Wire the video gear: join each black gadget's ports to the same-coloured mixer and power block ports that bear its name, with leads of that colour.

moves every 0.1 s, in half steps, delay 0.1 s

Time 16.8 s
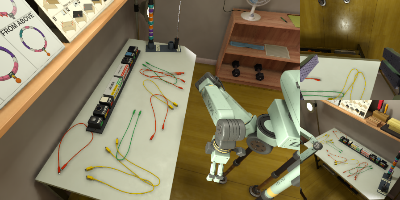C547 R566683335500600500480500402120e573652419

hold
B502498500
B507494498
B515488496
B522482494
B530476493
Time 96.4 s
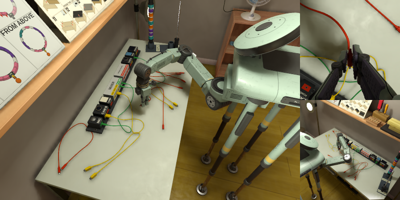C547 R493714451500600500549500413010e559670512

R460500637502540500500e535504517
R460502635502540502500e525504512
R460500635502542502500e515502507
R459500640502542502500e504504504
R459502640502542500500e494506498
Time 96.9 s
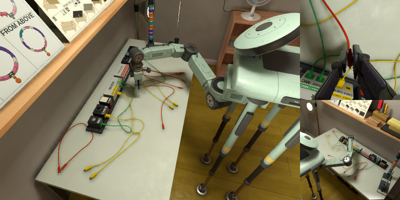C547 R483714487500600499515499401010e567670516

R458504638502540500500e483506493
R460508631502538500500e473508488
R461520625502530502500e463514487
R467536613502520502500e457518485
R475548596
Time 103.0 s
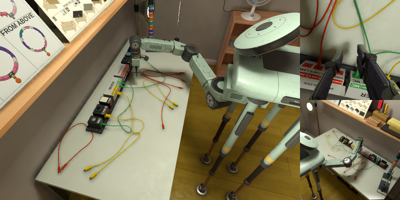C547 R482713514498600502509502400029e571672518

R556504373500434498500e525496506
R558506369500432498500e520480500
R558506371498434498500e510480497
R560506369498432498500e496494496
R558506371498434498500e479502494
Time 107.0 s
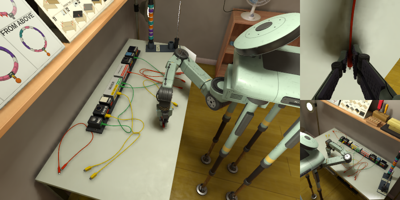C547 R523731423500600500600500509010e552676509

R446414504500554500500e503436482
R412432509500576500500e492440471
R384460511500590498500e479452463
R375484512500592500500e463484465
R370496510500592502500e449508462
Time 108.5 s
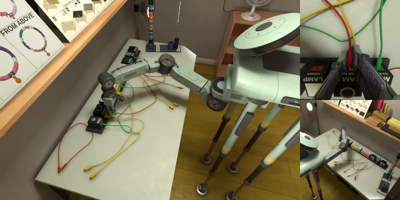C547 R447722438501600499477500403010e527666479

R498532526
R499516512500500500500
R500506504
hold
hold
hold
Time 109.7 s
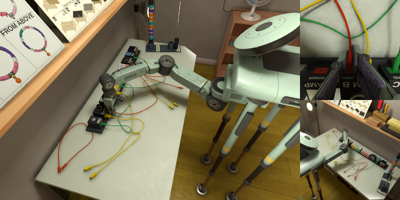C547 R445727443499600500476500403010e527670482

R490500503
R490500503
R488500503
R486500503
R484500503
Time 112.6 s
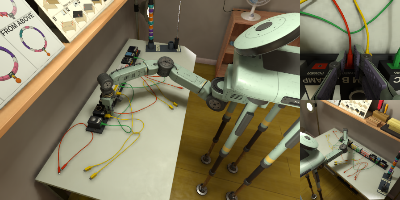C547 R443727443498600500476500403016e526672481

R510450499
R512414497
R514392497e513444485
R514402497
R510422497
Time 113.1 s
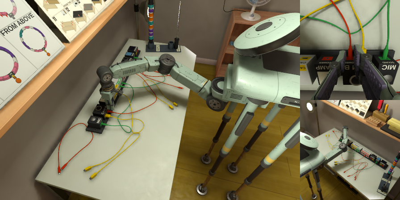C547 R445709443499600500476500403016e528662478

R506460498500500500500
R502488498
R500498500
hold
hold
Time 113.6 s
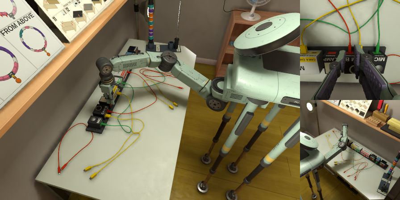C547 R447701442499600500476500403016e528660477

B500498500
B500494500
B501488500
B501483500
B501478500
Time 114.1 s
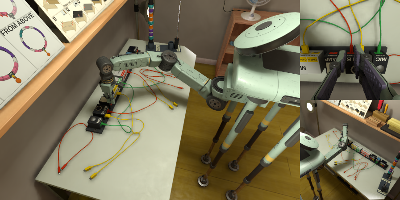C547 R447701444499600500476500403016e529660479

B501473500
B501469500
B501465500
B502462500
B502460501
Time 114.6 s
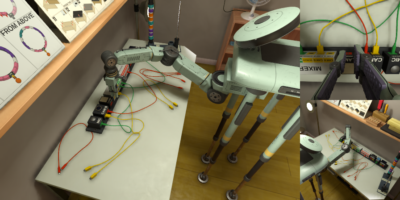C547 R451701458499600500476500403016e533660493

B502458501
B502457500
B502456500
B502455500
B501456500
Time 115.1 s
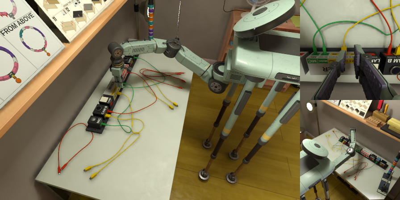C547 R458701482499600500477500403016e540660519

B501458500
B502460500
B502462500
B501465500
B501468501
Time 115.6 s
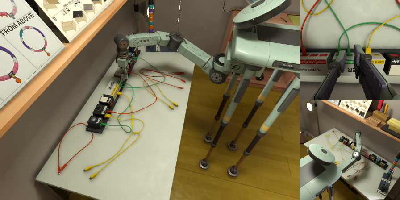C547 R463701501499600500476500403016e545660535

B501472501
B501477500
B501482500
B501487500
B500493500
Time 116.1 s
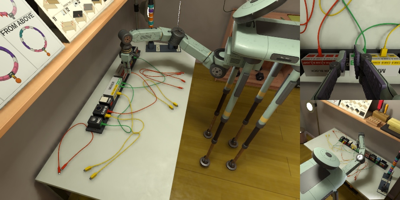C547 R467701514499600500477500403016e549660548

hold
hold
hold
hold
hold
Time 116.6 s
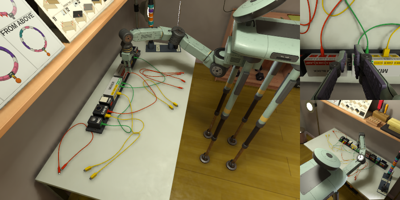C547 R467701515499600500477500403016e549660550

hold
R511500489500498500520
R526502474498490500500
R548502452494468500500
R565504437488444501500e521504537
R580504424484424499500e517512535
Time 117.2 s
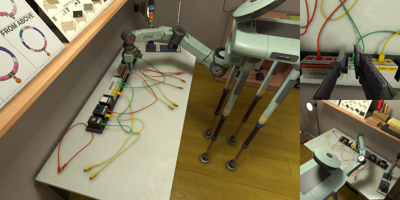C547 R473702510499600498486498401016e551660553

R590506415482408495500e506526526
R590506415481402491500e491534509
R591506411481398487500e481534493
R590504415485400485500
R592506413487400483500e463528459
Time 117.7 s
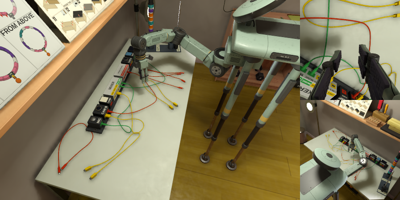C547 R495703489510599486560483422036e552665558

R590506415490402481500e466504444
R590506417494402480500e465494431
R592510417496400478500e463486415
R586520421500404478500e463492405
R577542430504404480500e466496400
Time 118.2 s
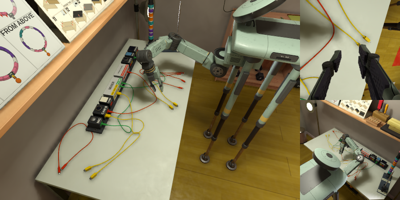C547 R518705467534594499594466497036e543667543

R564564441507410483500e473502406
R537578465505432488500e483504431
R519578485503456492500e491502457
R504562498502478496500e498494480
R500542498e501494492
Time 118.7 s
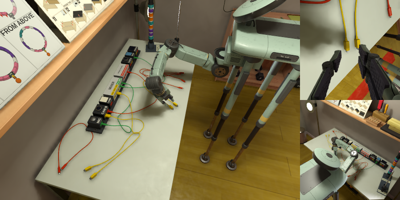C547 R532721455538588530570452553036e537667522

R498520500
hold
hold
hold
R505514508500500500484
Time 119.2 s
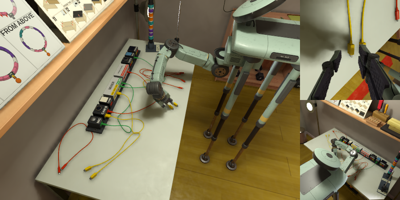C547 R532726455537588531567452556036e537666521

R507530517
R507538517500502500500
R503536512
R502524506
R502512504
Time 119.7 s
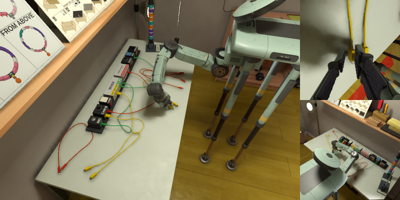C547 R533733458537588531568452555020e536670525

R506502506
R513502509
R515502513498500502500e508488519
R515504513496500502500
R513504511494500506500
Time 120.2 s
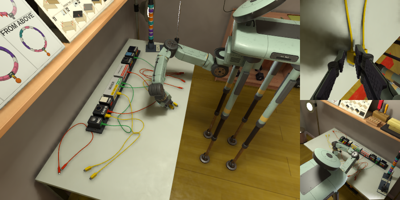C547 R536734460537588530568453556020e537669528

R511504507491500511500
R509504507482500521500
R507508508474500532500
R506510506471500536500e534482574
R504514506471500534500e538484571
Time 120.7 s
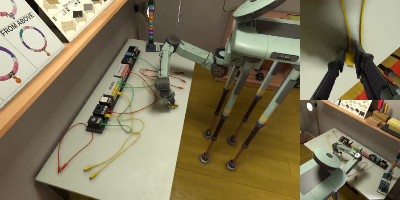C547 R538734462523596519574470560021e541666538

R502516504476500528500e531494558
R500516502482500523500
R498516500
R496516498496500504490
R496516498500500500490
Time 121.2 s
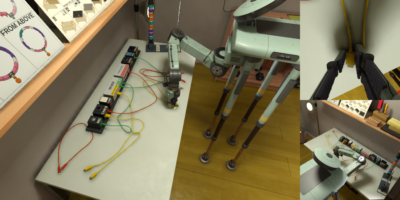C547 R539735463500600500577500564022e548664552

R496516498500502500490
R494516496500502500490
R496516496500500500490
R496516496500500500490
hold
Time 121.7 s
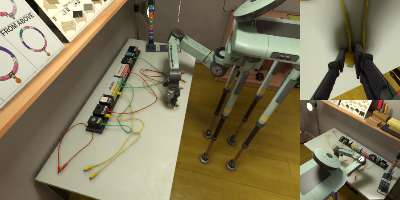C547 R539735463500600499577500564019e548664552

hold
R498510498
R498504498500500502510
R498502498500500500504
hold
hold
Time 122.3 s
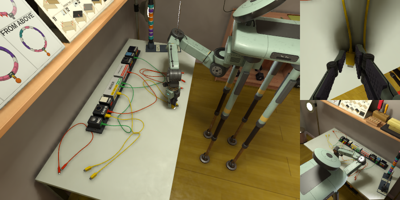C547 R539735462500600499577500564023e548664552

R500504498
R500510498
R500514500
R500514500502500500490
R500514500502500500490
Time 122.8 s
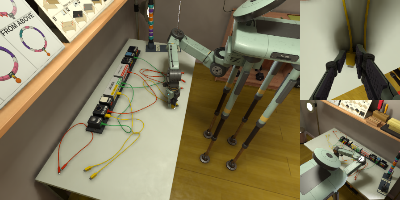C547 R539735462499600499577501563024e548664552

R500514500500500500490
R500504500500500500481
hold
hold
hold
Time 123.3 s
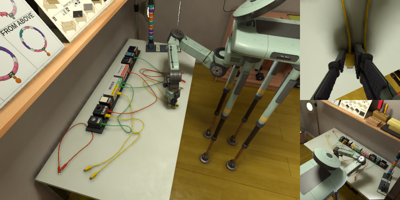C547 R539736462499600500577501563019e548665552

hold
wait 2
R500488500e498510502
R498468500500502500500e496518504
R492436501500514500500
R482414503500530500500
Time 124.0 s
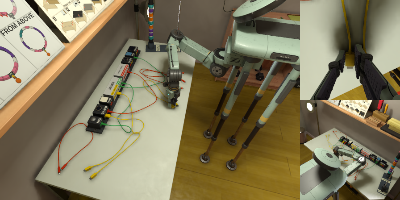C547 R539734462499600500578501563018e548667552

R455412509500560498500e506484500
R423426516500586498500
R397456522500602498500
R388482525502604500500e493500488
R382496525502606500500e485514483
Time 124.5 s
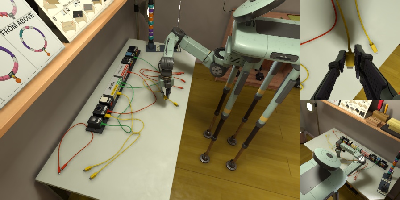C547 R525715465500600499599500511018e550662552

R380502525500604500500e486502477
R378502525500606502500e490490473
R378500525502608502500e485488461
R380502525502606502500e480494453
R378502525500606502500e478500450
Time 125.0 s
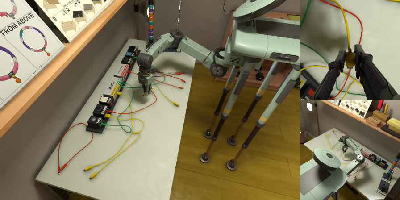C547 R494714472501600500568499426018e546662545

R380504527500604504500e473508442
R384508531502600502500e473514434
R401522540502576502500e476522448
R418536552500552502500e482530469
R448548556500526504500e490530501
